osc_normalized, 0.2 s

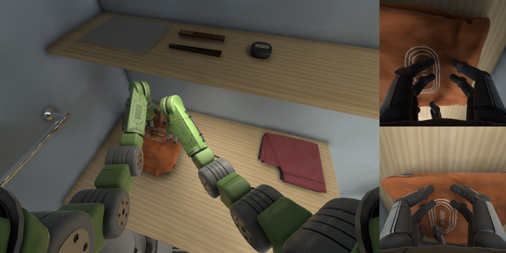R 552 77 86, 8 3 -100, -96 26 -7, 31, tips 18 -24 147, 18 23 146, -18 24 147, -18 -23 147. L 636 194 86, 7 -7 -100, 96 -25 8, 31, tips 19 23 147, 18 -24 147, -18 -24 147, -18 23 147. Base. Head 0 54. Camera 108 1 797, 58 0 -82, 0 -100 0

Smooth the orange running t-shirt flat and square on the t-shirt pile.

[0.002, -0.001, 0.060, 0.000, 0.000, 0.000, 0.16, 0.000, -0.066, 0.000, 0.000, 0.072, 0.000, 0.000, 0.072, 0.000, 0.000, -0.072, 0.000, 0.002, 0.003, 0.068, -0.001, -0.012, -0.001, 0.17, 0.000, 0.066, 0.000, 0.000, -0.065, 0.000, 0.000, -0.065, 0.000, 0.000, 0.065, 0.000, 0.000, 0.000, 0.000, 0.000, 0.000]
